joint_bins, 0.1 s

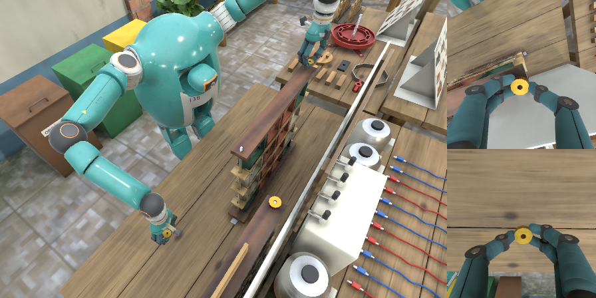R joints 74 79 -94 88 -83 58 -83, 443 -442 113, 0 0 -100, 28 -96 0, 19, tips 0 -17 145, 12 19 146, -12 18 146. L joints 134 74 -108 92 -56 93 116, 444 277 489, 0 0 -100, 20 98 0, 18, tips 0 17 144, 12 -18 146, -12 -18 146. Torso joints 486. Base. Camera 839 -498 1049, -46 40 -80, 68 73 -3

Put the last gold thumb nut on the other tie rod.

139 130 130 133 131 139 116 8 128 128 128 128 128 128 128 128 128 128 128 128 128 128 128 128 7 128 128 128 128 128 128 128 128 128 128 128 128 128
